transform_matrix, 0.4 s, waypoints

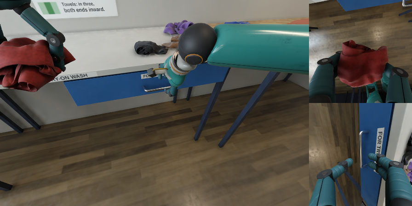R 560 -157 780, 63 2 -78, 78 5 63, 36, tips 0 -27 145, 12 26 146, -12 26 146. L 464 141 935, 0 0 -100, -17 -98 0, 46, tips 0 36 145, 12 -27 147, -12 -27 146. Base. Head -14 43. Camera 188 -21 1044, 71 -18 -68, -25 -97 0
right matrix: -0.051 0.778 0.626 0.560 0.999 0.045 0.025 -0.157 -0.009 0.627 -0.779 0.780; gripper: 0.036; thumb: 0.000 -0.027 0.145; index: 0.012 0.026 0.146; middle: -0.012 0.026 0.146
left matrix: 0.985 -0.174 0.003 0.464 -0.174 -0.985 0.002 0.141 0.003 -0.003 -1.000 0.935; gripper: 0.046; thumb: 0.000 0.036 0.145; index: 0.012 -0.027 0.147; middle: -0.012 -0.027 0.146
base: 0.000 0.000 0.000
head: -0.251 0.752

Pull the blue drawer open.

right matrix: -0.015 0.770 0.638 0.564 1.000 0.010 0.011 -0.155 0.001 0.638 -0.770 0.776; index: 0.012 0.026 0.147; middle: -0.012 0.026 0.147
left matrix: 0.986 -0.166 0.003 0.464 -0.166 -0.986 0.003 0.144 0.002 -0.004 -1.000 0.935; thumb: 0.000 0.035 0.145; index: 0.012 -0.027 0.146
head: -0.244 0.749
